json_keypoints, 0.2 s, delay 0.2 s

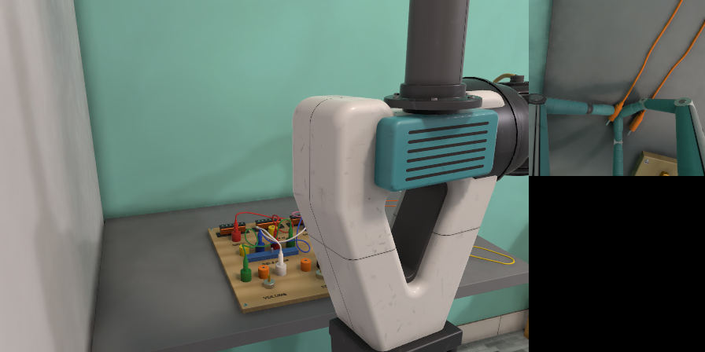R 716 -476 -23, -1 0 -100, -94 35 1, 6, tips 0 -11 164, 5 7 165, -6 6 165. Base. Camera -316 320 516, 86 -40 -31, -43 -90 -1
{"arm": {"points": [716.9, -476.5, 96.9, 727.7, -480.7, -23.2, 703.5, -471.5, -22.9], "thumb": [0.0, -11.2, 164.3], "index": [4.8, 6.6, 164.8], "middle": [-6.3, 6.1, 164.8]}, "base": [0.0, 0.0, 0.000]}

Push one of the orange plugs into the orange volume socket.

{"arm": {"points": [714.1, -475.4, 97.8, 722.3, -478.6, -22.3, 703.3, -471.4, -22.1], "thumb": [0.0, 2.5, 157.1], "index": [-7.6, -4.0, 155.6], "middle": [6.9, -4.1, 155.5]}, "base": [0.2, 0.0, 0.000]}
